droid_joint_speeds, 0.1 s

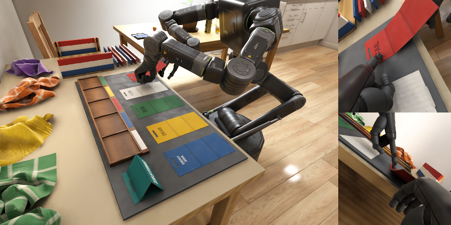R joints 90 21 -113 127 -3 -86 103, 456 31 717, 44 16 -88, 83 30 47, 33, tips 15 23 125, 21 71 125, 4 71 125, -12 72 122, -28 74 109. L joints 74 43 -53 92 78 -82 -22, 557 206 746, -10 19 -98, -46 86 21, 0, tips 26 -83 87, 27 -148 91, 5 -40 64, -10 -38 58, -21 -38 54. Torso joints 137. Base. Camera 646 974 1162, -18 -79 -58, -98 20 2

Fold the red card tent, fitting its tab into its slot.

[0.36, 0.01, 0.34, -0.09, 0.56, 0.19, -0.20, 0.65, 0.000, 0.000, 0.000, 0.000, 0.000, 0.000, 0.000, 0.000, 0.000, 0.000, 0.000, 0.000, 0.000, 0.000, 0.000, 0.03, 0.00, -0.01, -0.02, 0.02, -0.06, -0.01, 1.00, 0.000, 0.000, 0.000, 0.000, 0.011, 0.006, 0.000, 0.000, 0.000, 0.000, 0.000, 0.000, 0.000, 0.000, 0.000, -0.002, 0.000, 0.000, 0.00]
